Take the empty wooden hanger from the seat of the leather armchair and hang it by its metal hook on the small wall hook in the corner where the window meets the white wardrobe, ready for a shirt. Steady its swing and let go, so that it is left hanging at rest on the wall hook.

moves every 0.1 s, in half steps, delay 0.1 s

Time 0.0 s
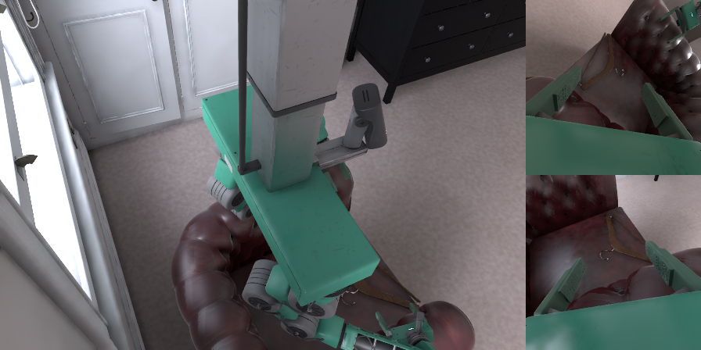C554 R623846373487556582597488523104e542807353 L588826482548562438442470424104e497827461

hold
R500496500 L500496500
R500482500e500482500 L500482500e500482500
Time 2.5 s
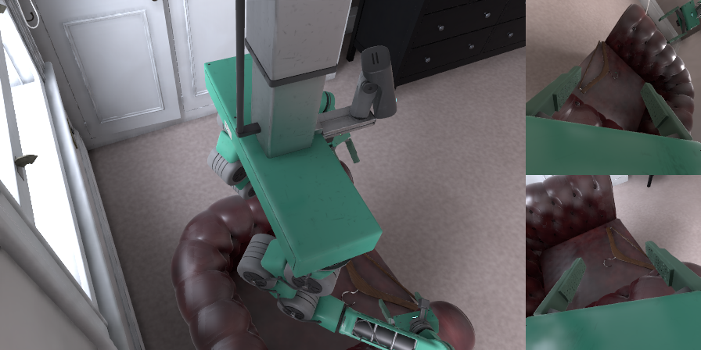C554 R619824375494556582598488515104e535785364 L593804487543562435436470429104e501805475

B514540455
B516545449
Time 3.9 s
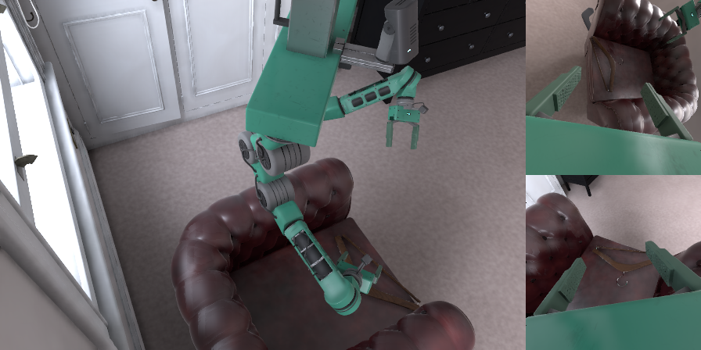C554 R595824408549556567585488448104e525785455 L647804511491563423406470487104e572805562

B526566425
B524563428
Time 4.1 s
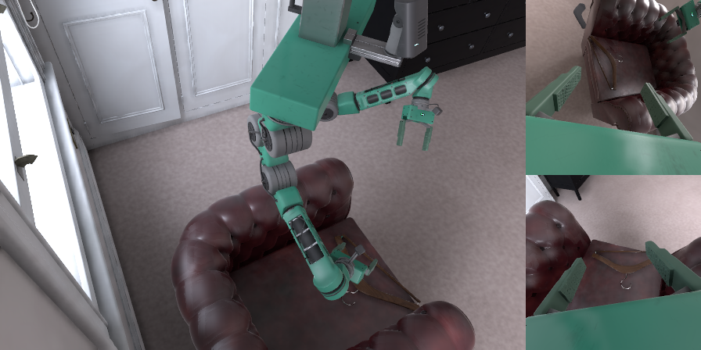C554 R594824415556556561578488439104e530785469 L658804511482563424405470498104e589805570

B524561430
B522558433
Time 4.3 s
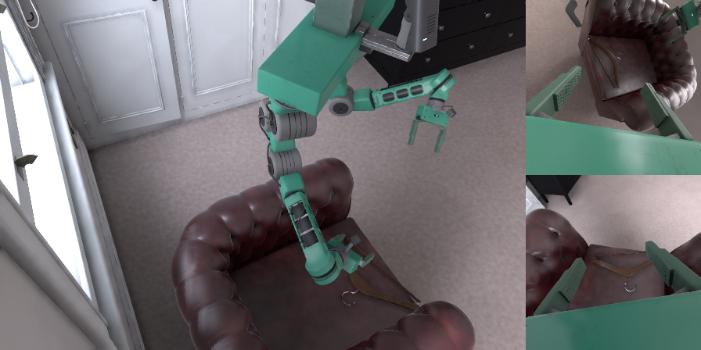C554 R594824422563556554571488430104e535785483 L668804510473563427405470509104e605805576

B521555436
B520553440
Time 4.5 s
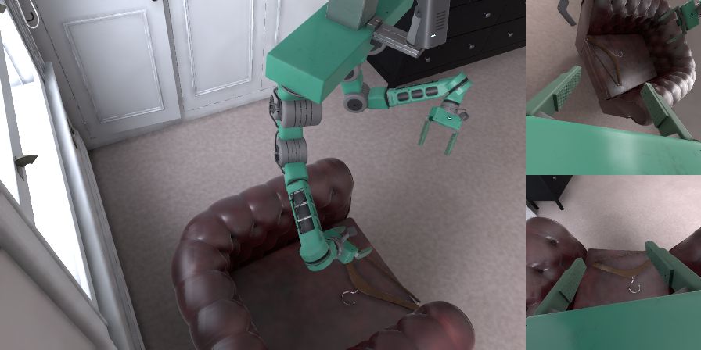C554 R594824427568556547563488424104e542785494 L676804507466563430406470518104e620805580

B518549445
B516544450
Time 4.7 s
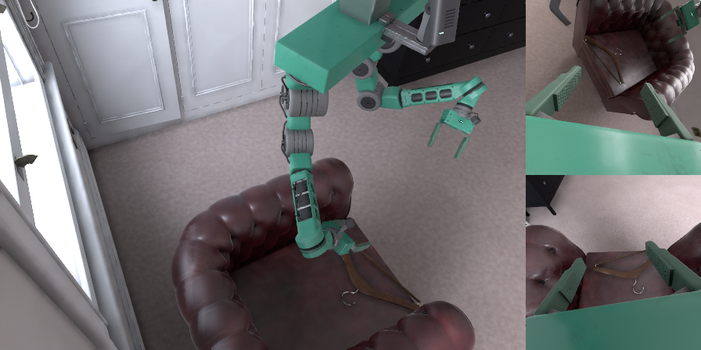C554 R595824433572556541556488418104e548785503 L684804505460563433408470527104e634805582

B514540454
B512535460
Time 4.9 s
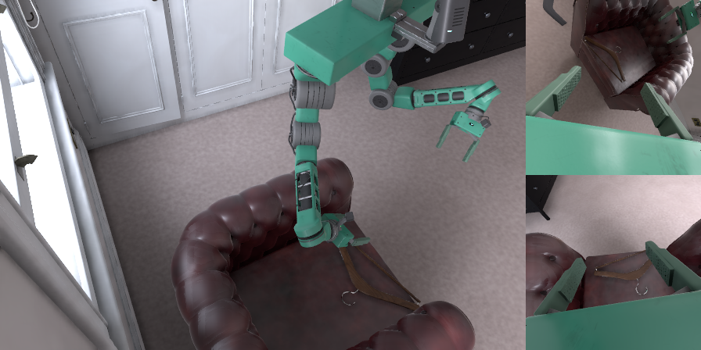C554 R596824437575556536550488414104e554785510 L690804502455563436411470534104e646805583

B511530466
B509525472
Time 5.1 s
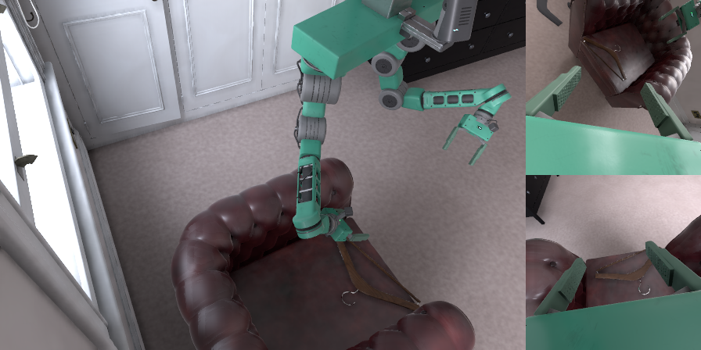C554 R597824440577556531545488411104e559785515 L695804500451563439413470539104e654805583

B506519478
B504513485
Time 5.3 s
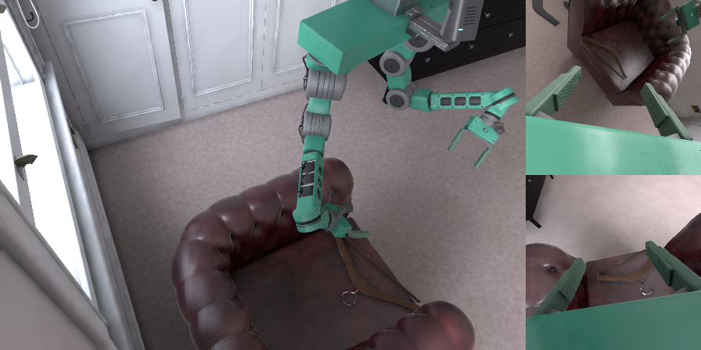C554 R598824442578556528541488410104e563785519 L698804498449563441414470542104e660805583

B502508491
hold
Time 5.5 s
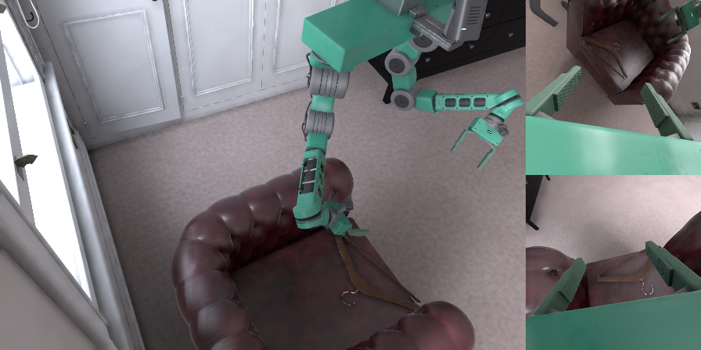C554 R598824444578556527539488409104e564785520 L699804497448563442415470544104e662805583

hold
hold
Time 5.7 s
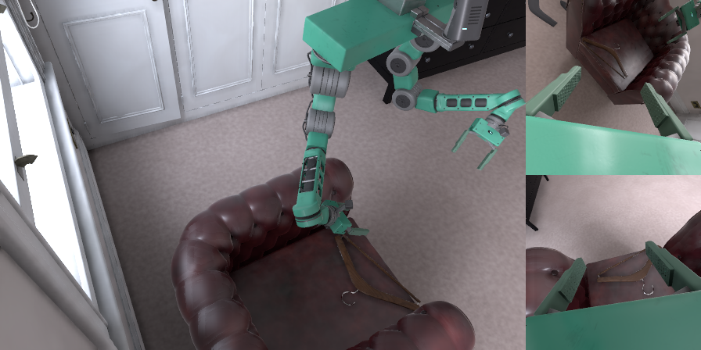C554 R598824444578556527539488409104e564785520 L699804497448563442415470544104e662805583

hold
hold
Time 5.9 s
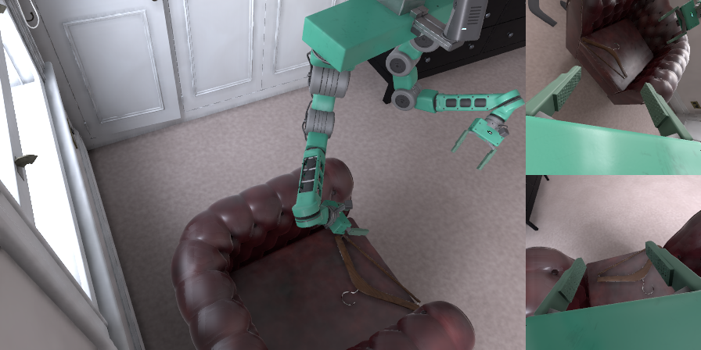C554 R597824444578556527539488409104e564785520 L699804497448562442415470544104e662805583

R509520493501508504466
R519540482503518508500
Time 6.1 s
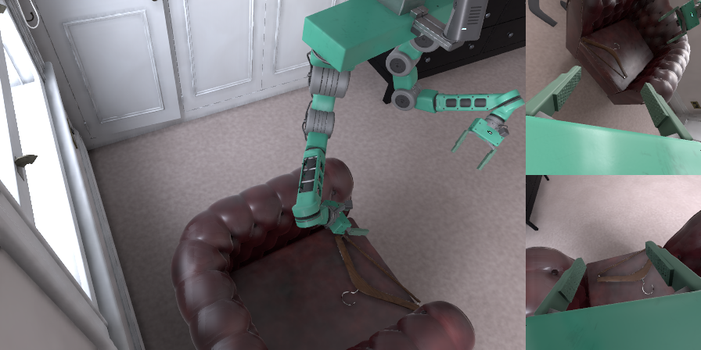C554 R598824443578556526539488409104e564786520 L699804497448562442415470544104e662805583

R526558475504526512500
R529566469504532515500
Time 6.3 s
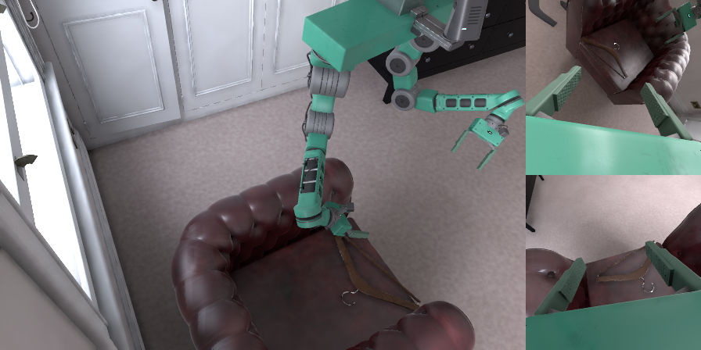C554 R600829441578559521532491406104e564789522 L699804497448562442415470544104e662805583

R529570469504534515500
R529570469504534515500
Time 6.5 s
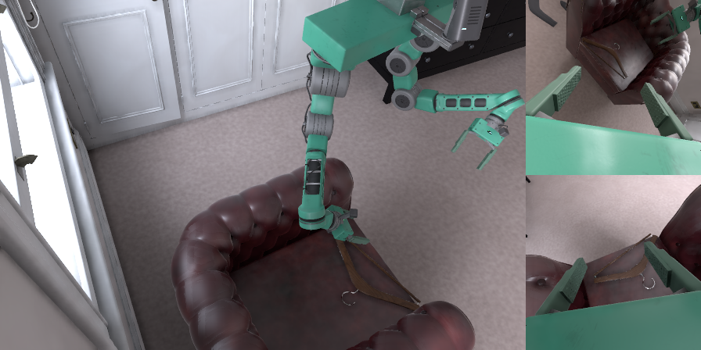C554 R603836438577562514522494403092e564792524 L699804497448562442415470544104e662805583

R529570469504532515500
R528570468504532515500
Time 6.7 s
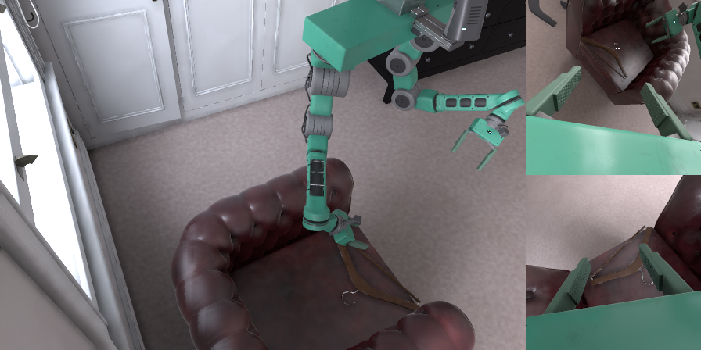C554 R607846434574567505508498400071e564794526 L699804497448562442415470544104e662805583

R526570469504534515500
R528570470502534516500
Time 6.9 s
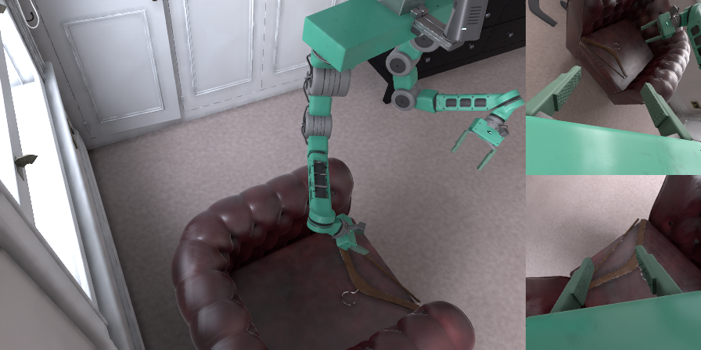C554 R609851432572570499500499400070e563795526 L699804497448562442415470544104e662805583

R528570470502534516500
R528570470504534515500
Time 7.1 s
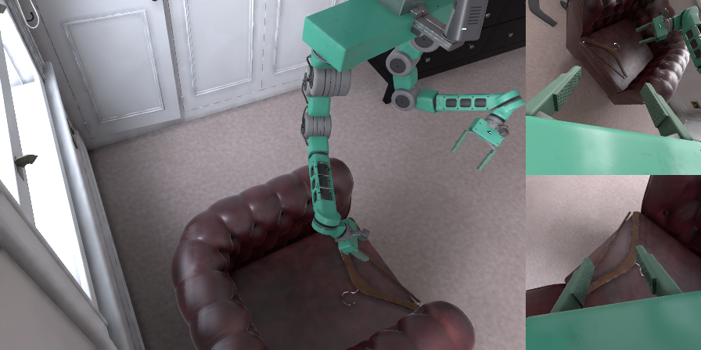C554 R612858429567574492488500401070e563796527 L699804497448562442415470544104e662805583

R528572470507534515500
R526570472504532515500
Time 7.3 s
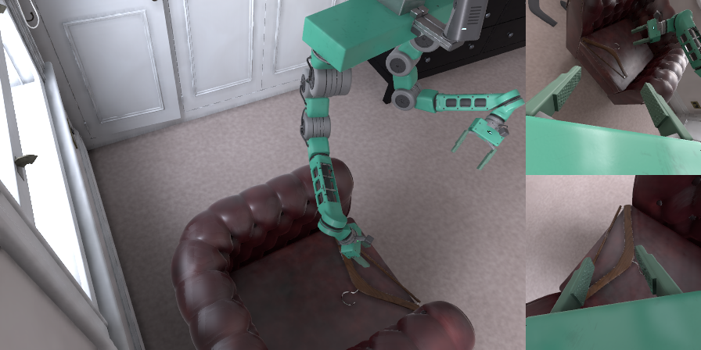C554 R615866426562577486476501403070e562797526 L699804497448562442415470544104e662805583

R526568472504532515500
R525568473504534515500
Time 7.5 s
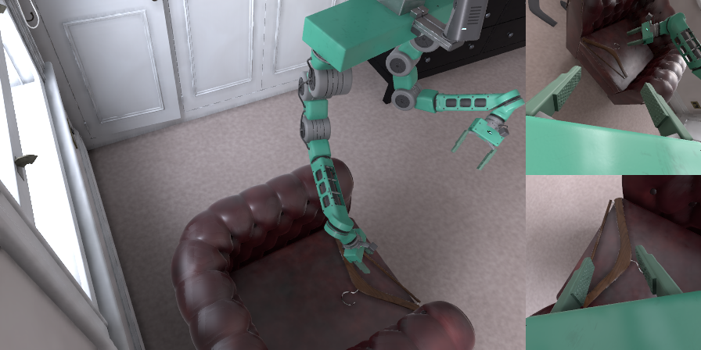C554 R617873423556581481466501406070e562798524 L699804497448562442415470544104e662805583

R523560474504530512500
R519550479503524510500
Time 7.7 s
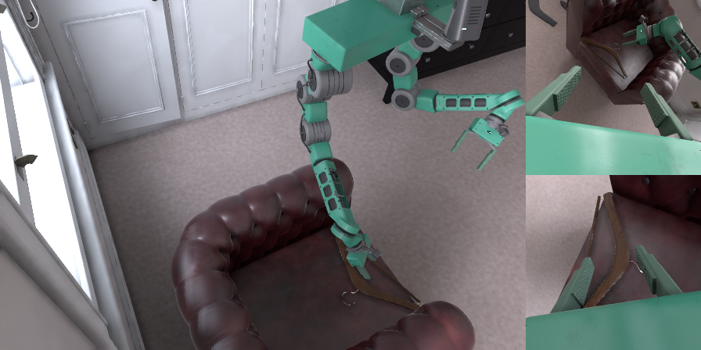C554 R620880420549584476455501411070e562799521 L699804497448562442415470544104e662805583

R513532487502516509500
R506520495501510504500
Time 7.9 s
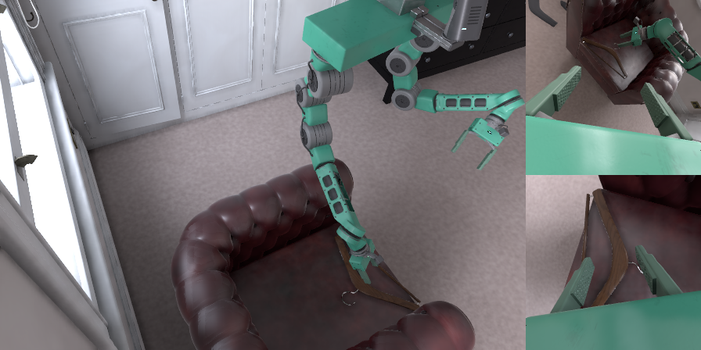C554 R622885418544586474448500414070e563799518 L699804497448562442415470544104e662805583

R502510499
hold
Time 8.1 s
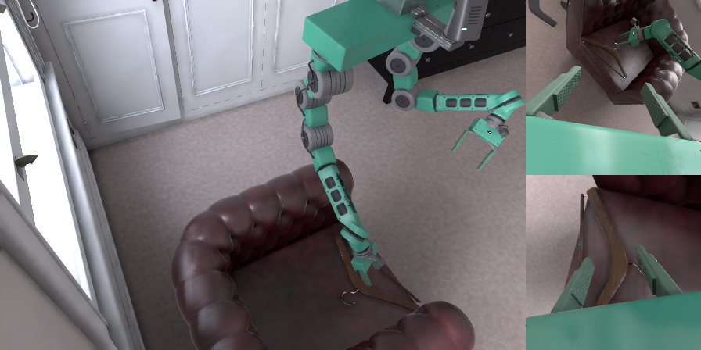C554 R622886418543586473446500416070e563799518 L699804497448562442415470544104e662805583

hold
hold
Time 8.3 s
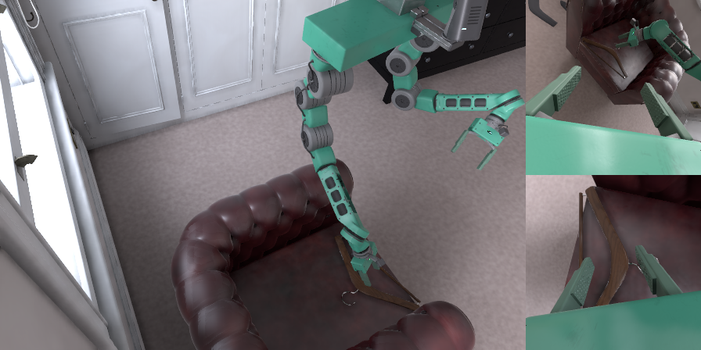C554 R622886418543586473446500416070e563799518 L699804497448562442415470544104e662805583

hold
R503520498501500502500
R508542494
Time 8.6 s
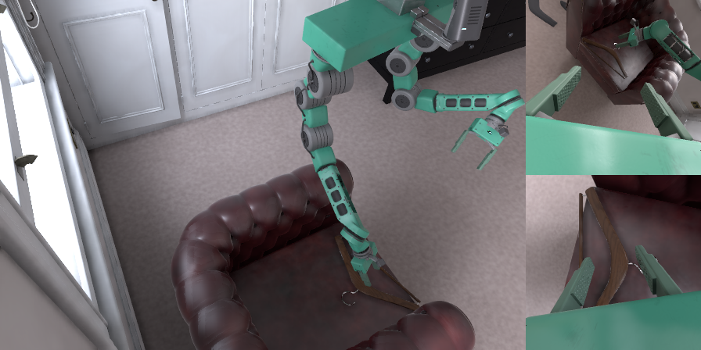C554 R622887418543586473446500416070e563800517 L699804497448562442415470544104e662805583

R514560492
R517568489
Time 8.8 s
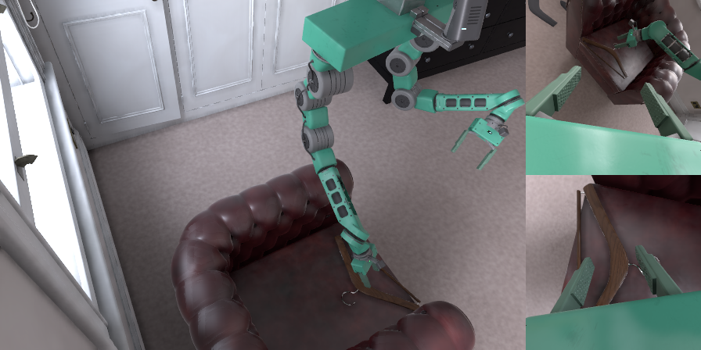C554 R623892417542587473446500416070e565801514 L699804497448562442415470544104e662805583

R517572492
R515568493
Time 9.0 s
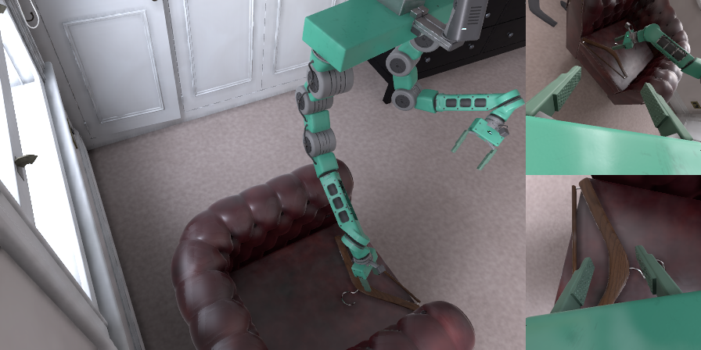C554 R625899416542587473446500416070e567802509 L699804497448562442415470544104e662805583

R511558494500498500500
R508546494
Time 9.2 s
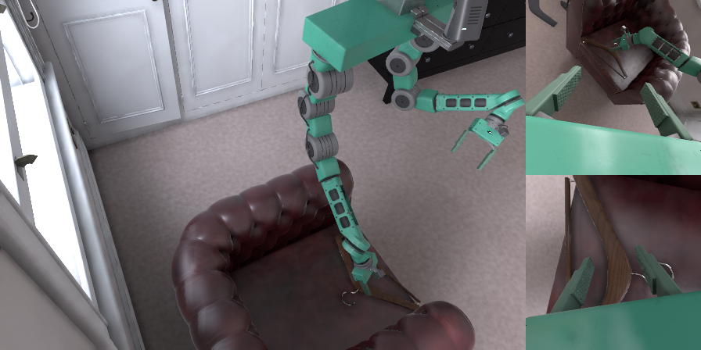C554 R627906415542587473446500416070e568802505 L699804497448562442415470544104e662805583

R505536496
R500530500
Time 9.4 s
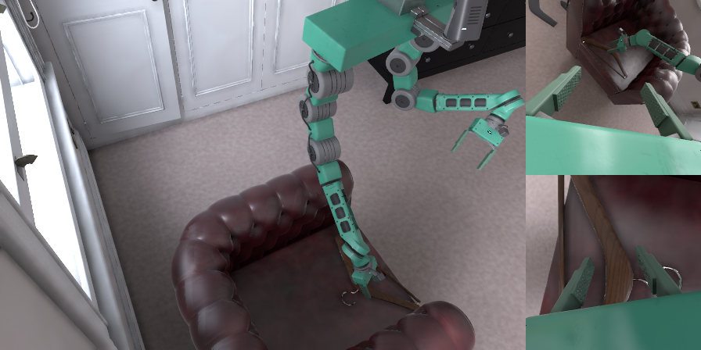C554 R627911414542587474447501415070e570803502 L699804497448562442415470544104e662805583

R498524501
R500518500
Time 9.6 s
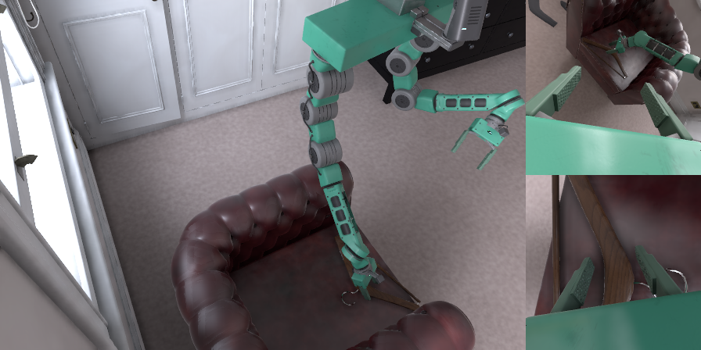C554 R627914415542587474447500415070e570803501 L699804497448562442415470544104e662805583

R500510500
R500506500
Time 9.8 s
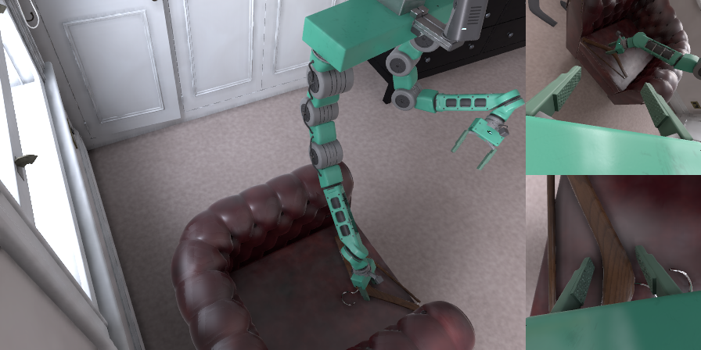C554 R627915414542587474447500415069e571803500 L699804497448562442415470544104e662805583

hold
R500506500500500500500
hold
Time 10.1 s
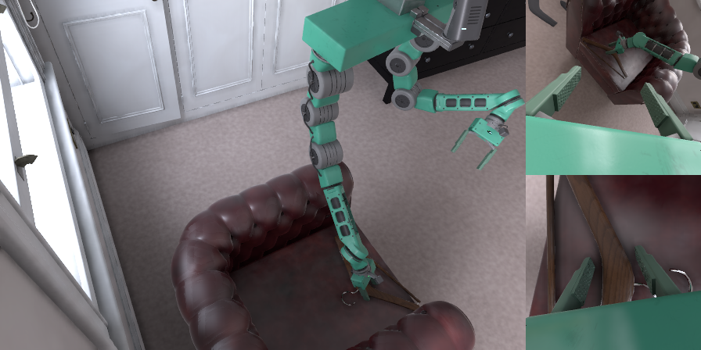C554 R627915414542587473447500415069e571803501 L699804497448562442415470544104e662805583

R500506500500500500490
R500504500500500500490
R500504500500500500490
hold
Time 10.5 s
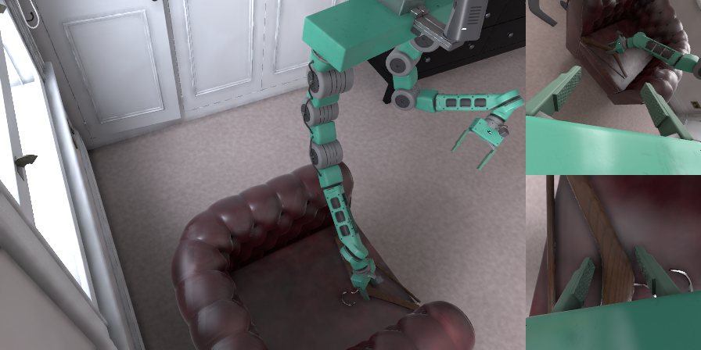C554 R627915414542587473447500415067e570803501 L699804497448562442415470544104e662805583

R503502500500500500460
R503500500500500500460
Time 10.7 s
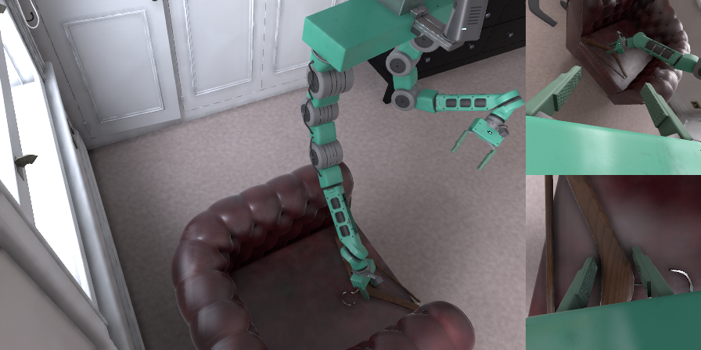C554 R627915414542587473447500416059e571803500 L699804497448562442415470544104e662805583

R503500500500500500460
R501500502500500500460
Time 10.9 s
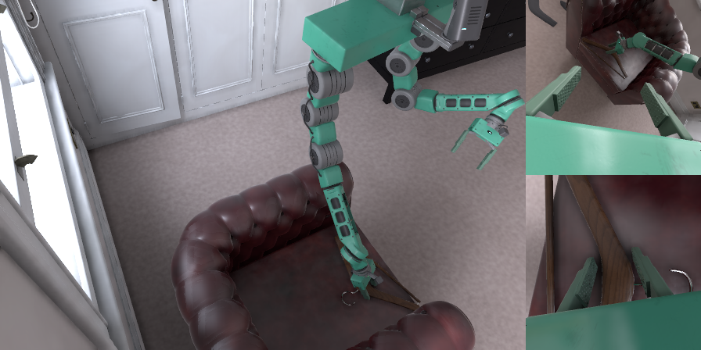C554 R627915414542587473446500416054e571803500 L699804497448562442415470544104e662805583

R500500500500500500460
R500500500500500500490
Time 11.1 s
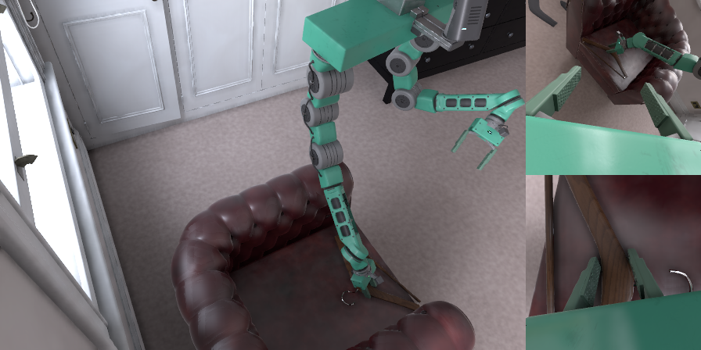C554 R627915414542587473446500416046e571803500 L699804497448562442415470544104e662805583

R500500500500500500490
R500500500500500500490
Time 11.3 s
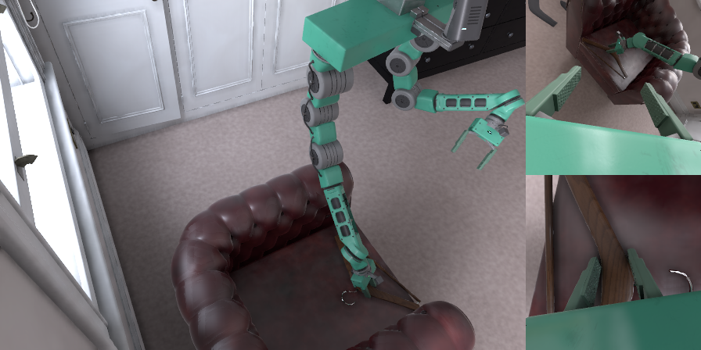C554 R627915414542587473446500416045e571803500 L699804497448562442415470544104e662805583

hold
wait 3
R500484503
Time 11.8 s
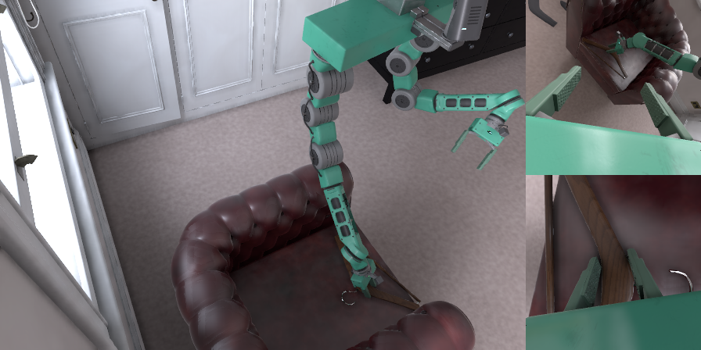C554 R627915414542587473446500416045e571803500 L699804497448562442415470544104e662805583

R502466509
R506440518
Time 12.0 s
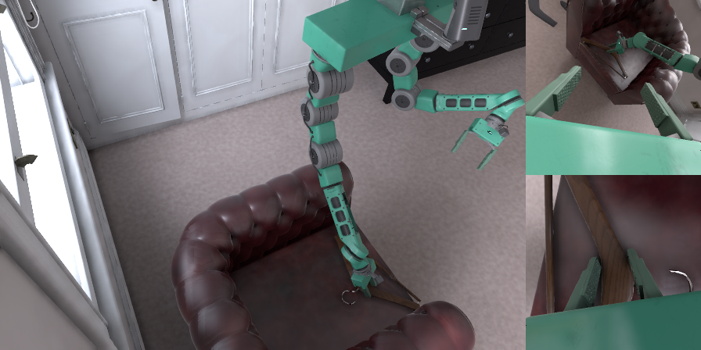C554 R628912415542587473446500416045e570803503 L699804497448562442415470544104e662805583

R511420527
R515402532
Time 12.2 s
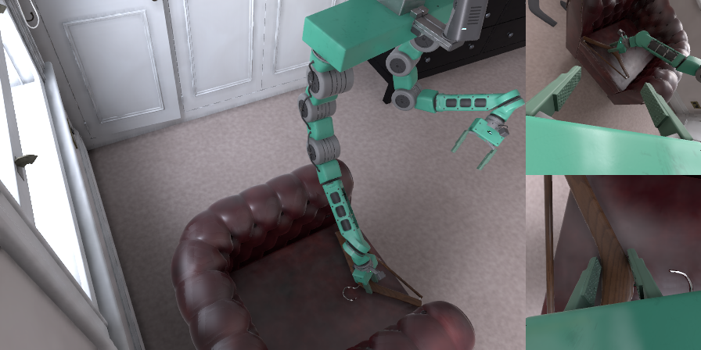C554 R629904418542587473446500416045e567802509 L699804497448562442415470544104e662805583

R513398533e471488564
R501394524497498500500
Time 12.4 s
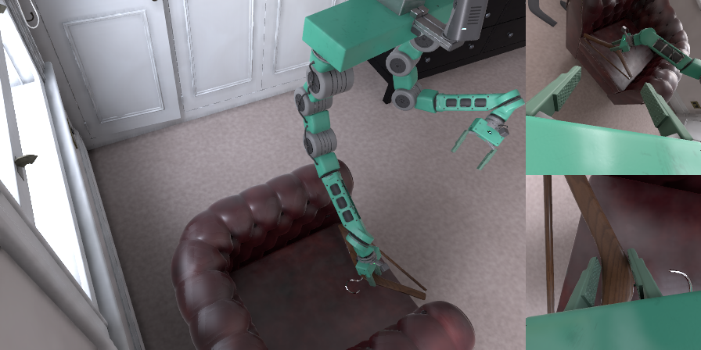C554 R630894422542587473446500416045e564801516 L699804497448562442415470544104e662805583

R486396511494496502500
R465400492491496505500
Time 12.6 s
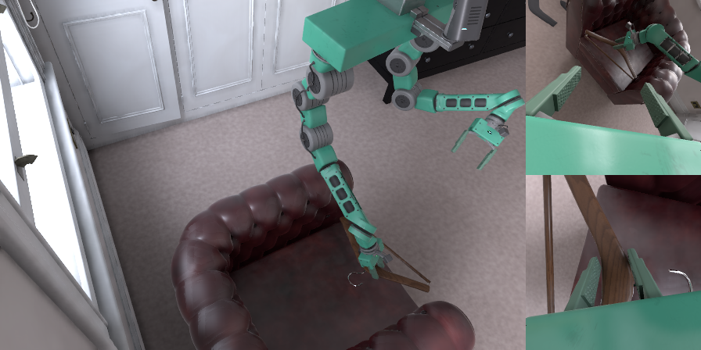C554 R629883423542586472447497415045e561799521 L699804497448562442415470544104e662805583

R449408474488496507500
R439416462485494507500
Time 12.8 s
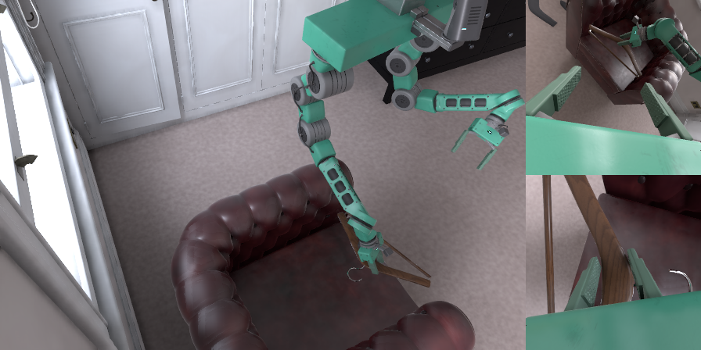C554 R624874421540586469449493414045e560797525 L699804497448562442415470544104e662805583

R431420455483494508500
R428424455485494510500
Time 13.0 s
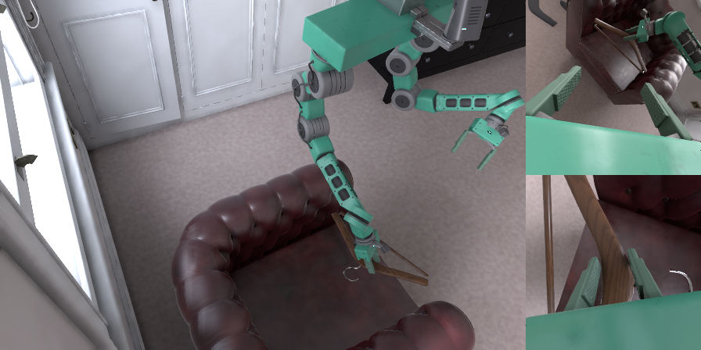C554 R617865417539585465451486414045e560796527 L699804497448562442415470544104e662805583

R428424455485494510500
R430424453483494508500
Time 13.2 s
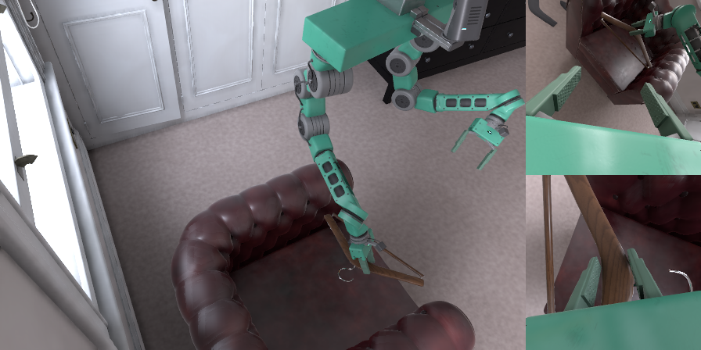C554 R609857412537584461454480414045e560795528 L699804497448562442415470544104e662805583

R428424455482494509500
R428422455482494509500
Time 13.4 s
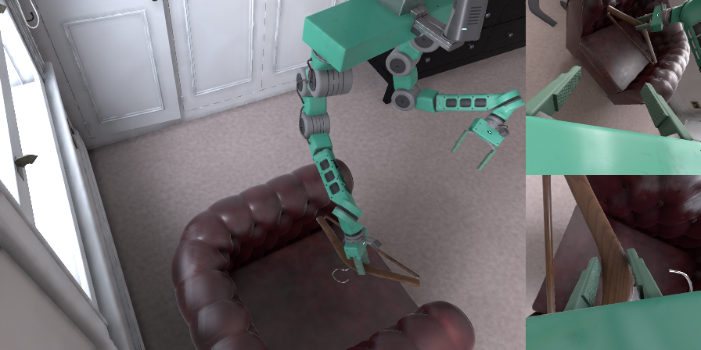C554 R602849407535583456457473414045e561794528 L699804497448562442415470544104e662805583

R430424456485494510500
R430424453485494510500
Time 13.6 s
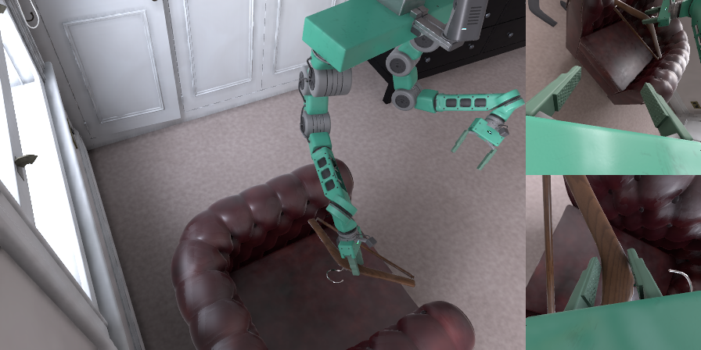C554 R595841403534581452460466415045e562793527 L699804497448562442415470544104e662805583

R430422453483494508500
R430422453483494508500
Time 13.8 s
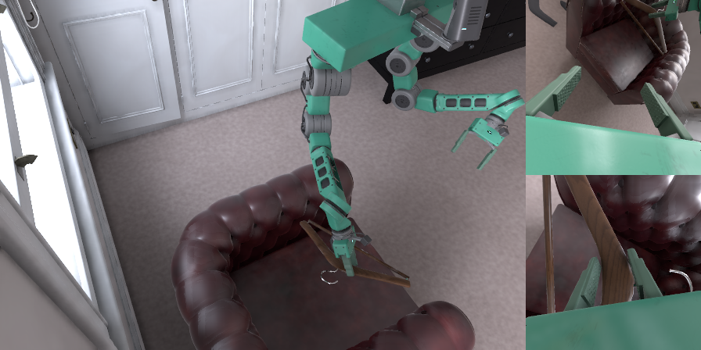C554 R587833398533579448463460416045e563793525 L699804497448562442415470544104e662805583

R430424456485494510500
R430422456485494510500
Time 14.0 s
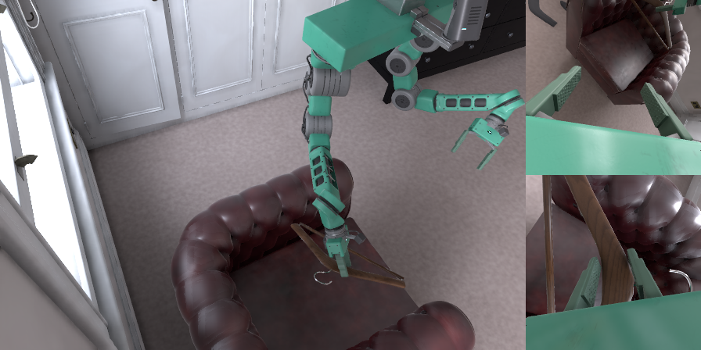C554 R580826393531577444466454418045e564792522 L699804497448562442415470544104e662805583

R431422455483494508500
R431422455482494509500
